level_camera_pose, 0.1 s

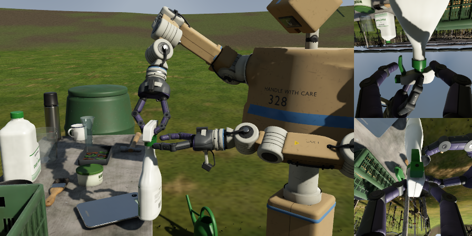R -77 249 965, -10 86 -49, 98 0 -20, 17, tips 0 -15 145, 0 18 146. L -45 287 971, -97 9 20, -20 0 -98, 60, tips 0 40 146, 0 -37 146. Camera 1434, 0 22 98, 100 1 0
R481562491490586451598500480017t500500500i500500500 L489572493403509520480500402060t500500500i500500500

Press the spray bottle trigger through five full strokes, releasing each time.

R481562491490586451598500480002t500534479i500452465 L484572494402509520480500402069t500503500i500494500
